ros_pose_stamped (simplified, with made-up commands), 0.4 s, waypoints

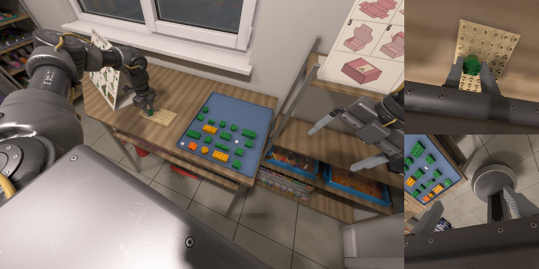R 466 -132 286, -5 21 -98, -32 -93 -19, 110. L 503 584 25, 0 0 -100, 100 8 0, 30. Camera 113 36 621, 53 31 -79, 51 -86 0
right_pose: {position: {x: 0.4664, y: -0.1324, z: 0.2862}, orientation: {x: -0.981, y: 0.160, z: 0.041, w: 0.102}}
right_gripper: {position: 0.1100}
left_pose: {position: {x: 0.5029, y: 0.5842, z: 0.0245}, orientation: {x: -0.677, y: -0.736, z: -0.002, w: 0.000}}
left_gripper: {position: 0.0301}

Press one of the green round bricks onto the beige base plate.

right_pose: {position: {x: 0.4679, y: -0.1310, z: 0.2861}, orientation: {x: -0.981, y: 0.160, z: 0.042, w: 0.101}}
left_pose: {position: {x: 0.5026, y: 0.5851, z: 0.0243}, orientation: {x: -0.677, y: -0.736, z: -0.002, w: 0.000}}
left_gripper: {position: 0.0401}
